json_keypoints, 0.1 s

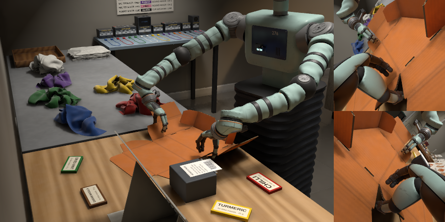R 579 -159 33, 5 8 -100, 0 100 8, 42, tips 13 12 104, 17 66 105, 4 68 105. L 579 130 33, 5 -9 -100, 0 100 -9, 47, tips 13 -9 104, 18 -69 106, 4 -68 105. Base. Camera 1447 1009 686, -57 -74 -37, -79 62 -2
{"right": {"points": [573.4, -169.1, 152.2, 579.3, -190.2, 30.1, 579.4, -128.2, 35.3], "thumb": [12.8, 11.8, 104.4], "index": [17.3, 65.6, 105.4], "middle": [3.7, 67.7, 105.2]}, "left": {"points": [573.2, 140.8, 152.6, 579.2, 163.8, 30.3, 579.4, 97.2, 36.1], "thumb": [13.0, -9.1, 104.3], "index": [17.8, -69.1, 105.6], "middle": [3.7, -68.1, 105.2]}, "base": [0.0, 0.0, 0.000]}

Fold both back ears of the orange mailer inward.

{"right": {"points": [572.9, -161.6, 162.3, 579.4, -182.6, 40.6, 579.5, -123.2, 45.0], "thumb": [13.0, 9.6, 104.4], "index": [17.3, 60.6, 105.4], "middle": [3.7, 62.7, 105.2]}, "left": {"points": [573.2, 133.0, 162.8, 579.3, 155.6, 40.8, 579.4, 91.9, 45.8], "thumb": [13.0, -7.6, 104.3], "index": [17.8, -64.1, 105.6], "middle": [3.7, -63.1, 105.2]}, "base": [-0.1, 0.0, 0.000]}
